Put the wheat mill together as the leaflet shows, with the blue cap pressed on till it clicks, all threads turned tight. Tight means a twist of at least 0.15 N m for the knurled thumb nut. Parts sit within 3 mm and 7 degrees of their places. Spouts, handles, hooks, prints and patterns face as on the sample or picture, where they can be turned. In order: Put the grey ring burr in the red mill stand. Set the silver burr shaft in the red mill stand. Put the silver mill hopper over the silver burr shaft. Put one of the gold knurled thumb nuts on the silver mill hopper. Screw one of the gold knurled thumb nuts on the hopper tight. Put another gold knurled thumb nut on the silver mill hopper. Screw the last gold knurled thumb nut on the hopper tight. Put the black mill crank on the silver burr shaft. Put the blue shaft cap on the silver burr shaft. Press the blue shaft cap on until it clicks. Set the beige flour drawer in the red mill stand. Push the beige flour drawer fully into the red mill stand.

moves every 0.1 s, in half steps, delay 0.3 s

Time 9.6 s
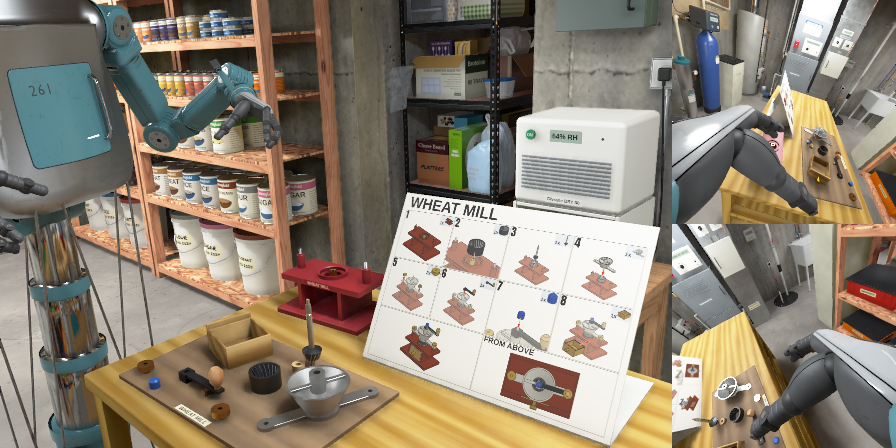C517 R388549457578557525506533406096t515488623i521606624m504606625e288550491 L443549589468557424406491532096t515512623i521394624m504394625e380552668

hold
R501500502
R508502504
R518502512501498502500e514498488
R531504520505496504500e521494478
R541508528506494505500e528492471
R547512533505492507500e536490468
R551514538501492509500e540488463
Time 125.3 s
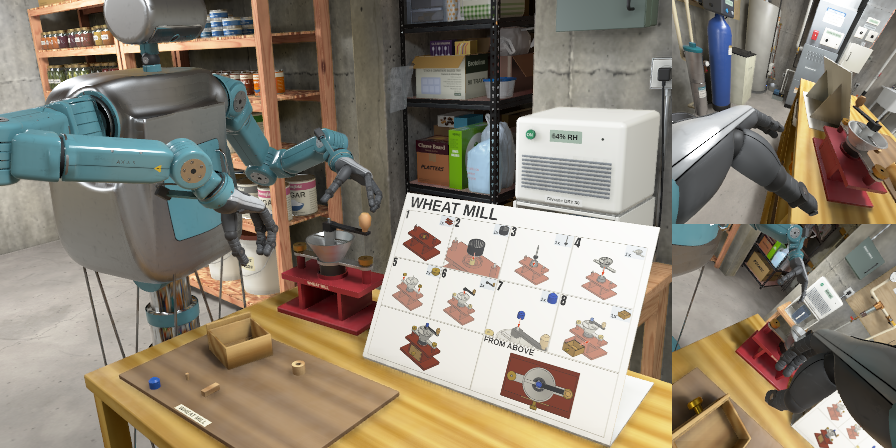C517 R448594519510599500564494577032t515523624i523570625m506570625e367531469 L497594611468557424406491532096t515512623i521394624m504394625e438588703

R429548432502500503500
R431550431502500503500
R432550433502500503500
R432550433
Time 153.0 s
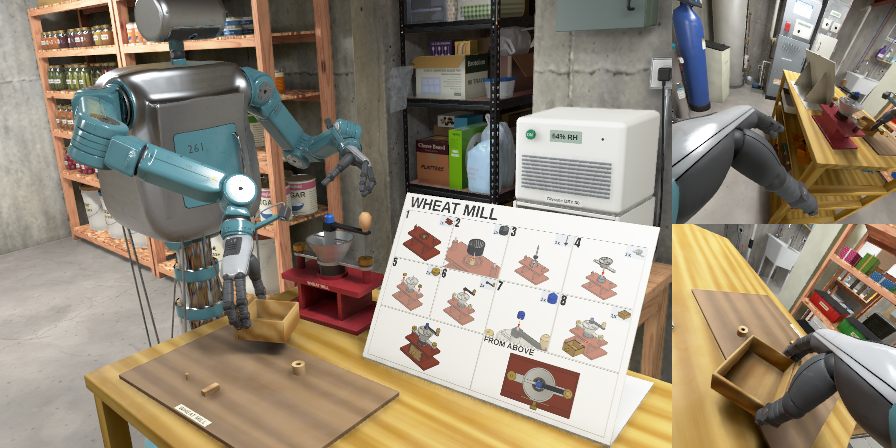C517 R451617517519598495481499402081t515500625i523596626m506596625e380539549 L495594651450557435417491556096t515512623i521394624m504394625e462587755

R519500504499460498500
R519500504500462500500
R519502504502462499500
R521502505502460499500e496494498
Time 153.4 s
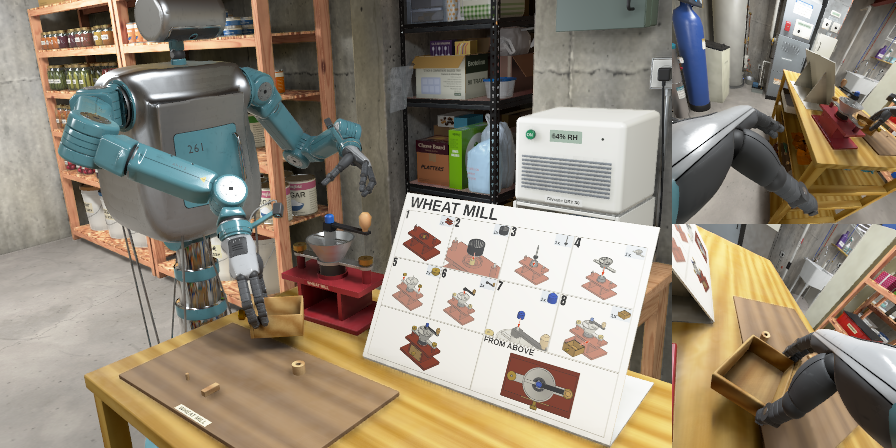C517 R455616518520598501511499401081t515500625i523596626m506596625e376539547 L495594651450557435417491556096t515512623i521394624m504394625e462587755

R518504505500460500500e497494499
R517504507500460500500e500496500
R516506509502460499500e500500500
R517508510502460499500e506500501
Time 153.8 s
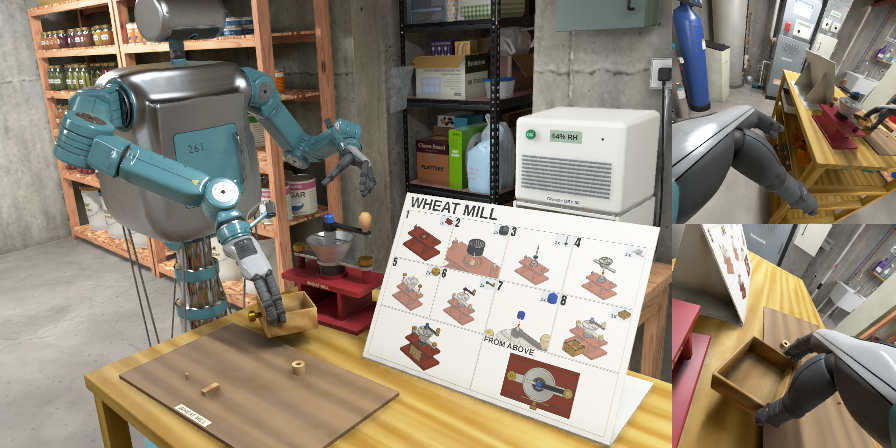C517 R459617519518598507538500408081t515500625i523596626m506596625e375538547 L495594651450557435417491556096t515512623i521394624m504394625e462587755

R516510509500460500500e509500503
R514510510500460500500e512502504
R512510511502468499500e512504504
R512514514501480497500
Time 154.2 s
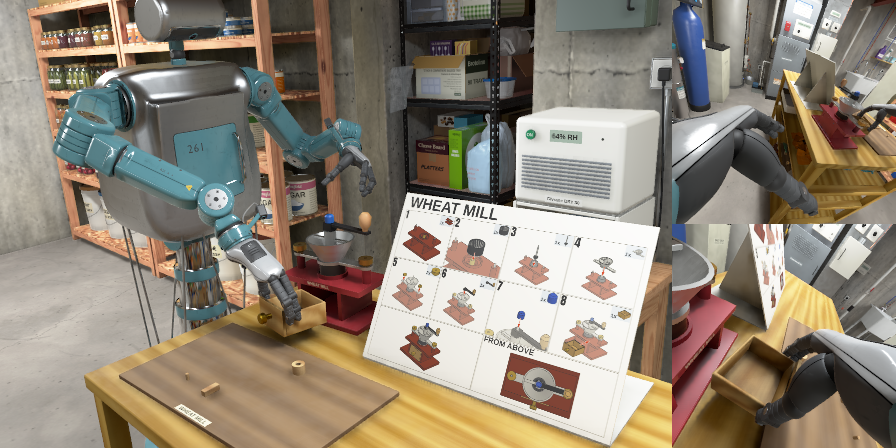C517 R463619521515598513563500423081t515500625i523596626m506596625e376538547 L495594651450557435417491556096t515512623i521394624m504394625e462587755

R512512514499490498500
hold
hold
hold
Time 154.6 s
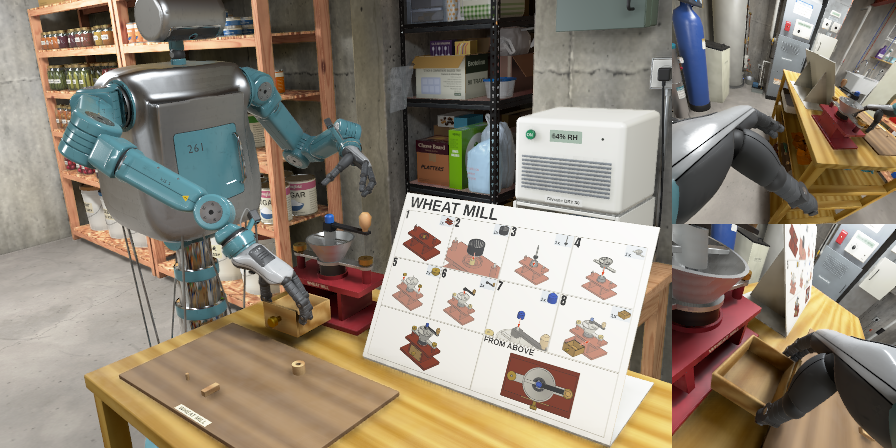C517 R465621524514598516577500437081t515500625i523596626m506596625e379540548 L495594651450557435417491556096t515512623i521394624m504394625e462587755

R503502505
R511502512502500499500
R520502522
R525502529
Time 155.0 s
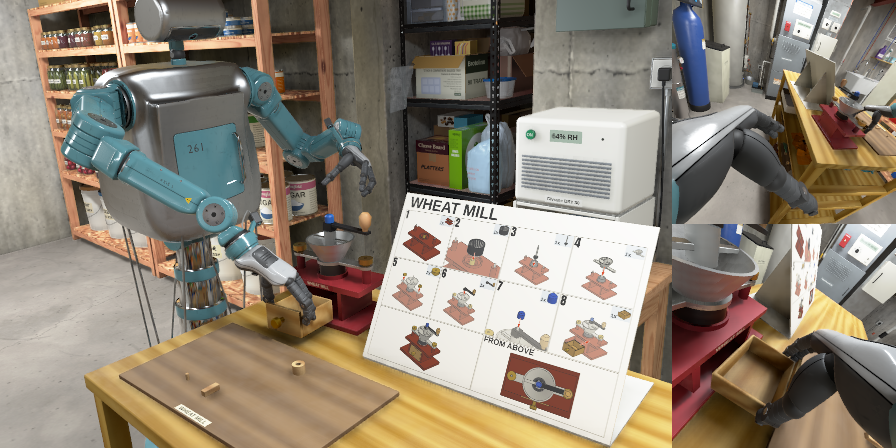C517 R466622525513598516578499437081t515500625i523596626m506596625e379540548 L495594651450557435417491556096t515512623i521394624m504394625e462587755

R526502533
R526500533
R527500532
R525500529
